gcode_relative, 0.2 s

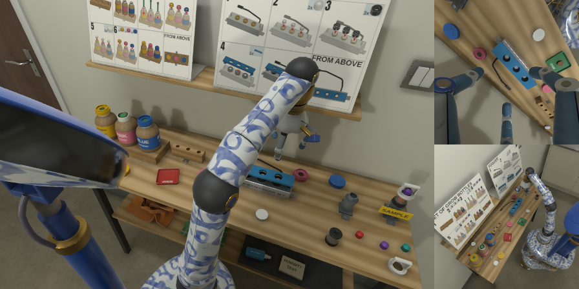R 437 -135 241, 15 -1 -99, -31 95 -5, 82, tips 0 -49 147, 42 24 147, -42 25 147. Base. Camera -172 -146 747, 70 27 -66, 36 -93 0

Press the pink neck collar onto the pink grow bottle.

G91 G1 X0.0 Y0.0 Z0.0 A0.0 B0.0 C0.0 S81.8
M100 (base) 0.3 -25.0 0.0
